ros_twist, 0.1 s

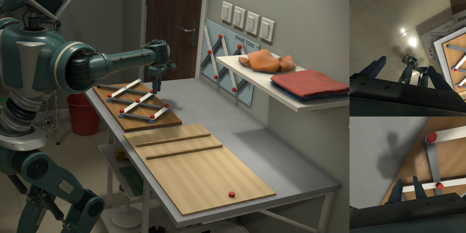R 570 -134 78, 0 0 -100, -95 -32 0, 28. L 331 358 253, 0 0 -100, 42 -91 0, 110. Base. Camera -916 -1444 862, 71 57 -42, 65 -76 7

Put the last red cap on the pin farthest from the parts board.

right_twist: {linear: {x: -0.115, y: -0.208, z: 0.000}, angular: {x: 0.04, y: 0.06, z: -0.25}}
right_gripper: {position: 0.035}
left_twist: {linear: {x: 0.000, y: 0.000, z: 0.000}, angular: {x: 0.00, y: 0.00, z: 0.00}}
left_gripper: {position: 0.110}
cmd_vel: {linear: {x: 0.000, y: 0.000}, angular: {z: 0.00}}
